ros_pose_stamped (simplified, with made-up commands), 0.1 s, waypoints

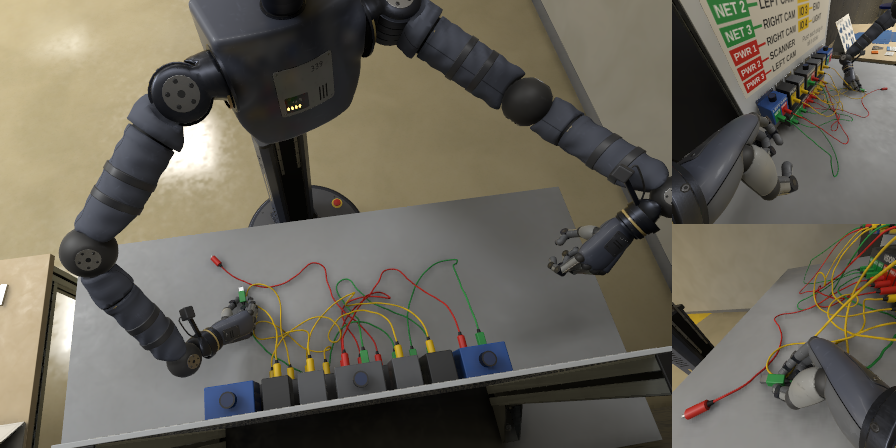R 314 -314 13, -66 29 -69, 40 92 0, 4, tips 16 32 124, 16 59 125, 6 44 74, -10 40 66, -21 39 59. L 620 291 297, -40 -25 -88, -52 86 0, 16, tips 17 -25 106, 17 -69 107, 7 -44 74, -10 -40 66, -22 -40 59. Base. Camera 666 -243 1108, -35 21 -91, 49 87 1
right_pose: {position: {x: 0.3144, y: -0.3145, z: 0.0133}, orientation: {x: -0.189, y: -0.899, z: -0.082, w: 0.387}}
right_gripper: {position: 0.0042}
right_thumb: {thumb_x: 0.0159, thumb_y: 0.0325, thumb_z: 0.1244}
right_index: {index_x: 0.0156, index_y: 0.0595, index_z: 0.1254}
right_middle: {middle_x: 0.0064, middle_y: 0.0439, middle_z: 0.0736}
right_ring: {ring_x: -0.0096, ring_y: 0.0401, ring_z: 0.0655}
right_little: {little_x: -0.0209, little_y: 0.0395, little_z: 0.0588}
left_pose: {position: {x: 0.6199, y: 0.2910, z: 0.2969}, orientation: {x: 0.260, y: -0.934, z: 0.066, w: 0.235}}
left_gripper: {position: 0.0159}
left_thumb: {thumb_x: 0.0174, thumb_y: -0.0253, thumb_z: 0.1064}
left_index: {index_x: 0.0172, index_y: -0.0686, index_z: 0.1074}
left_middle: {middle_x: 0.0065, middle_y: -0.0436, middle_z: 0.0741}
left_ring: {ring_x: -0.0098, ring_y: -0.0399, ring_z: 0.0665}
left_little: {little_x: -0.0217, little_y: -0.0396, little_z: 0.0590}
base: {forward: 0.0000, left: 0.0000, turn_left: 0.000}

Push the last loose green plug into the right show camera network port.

right_pose: {position: {x: 0.3140, y: -0.3145, z: 0.0123}, orientation: {x: -0.184, y: -0.900, z: -0.078, w: 0.388}}
right_gripper: {position: 0.0000}
right_thumb: {thumb_x: 0.0169, thumb_y: 0.0525, thumb_z: 0.1184}
right_index: {index_x: 0.0189, index_y: 0.0434, index_z: 0.1191}
right_middle: {middle_x: 0.0064, middle_y: 0.0440, middle_z: 0.0691}
right_ring: {ring_x: -0.0096, ring_y: 0.0397, ring_z: 0.0615}
right_little: {little_x: -0.0209, little_y: 0.0395, little_z: 0.0558}
left_pose: {position: {x: 0.6196, y: 0.2912, z: 0.2960}, orientation: {x: 0.260, y: -0.934, z: 0.066, w: 0.235}}
left_gripper: {position: 0.0168}
left_thumb: {thumb_x: 0.0174, thumb_y: -0.0248, thumb_z: 0.1063}
left_index: {index_x: 0.0172, index_y: -0.0685, index_z: 0.1074}
left_middle: {middle_x: 0.0065, middle_y: -0.0437, middle_z: 0.0742}
left_ring: {ring_x: -0.0098, ring_y: -0.0399, ring_z: 0.0663}
left_little: {little_x: -0.0213, little_y: -0.0396, little_z: 0.0584}
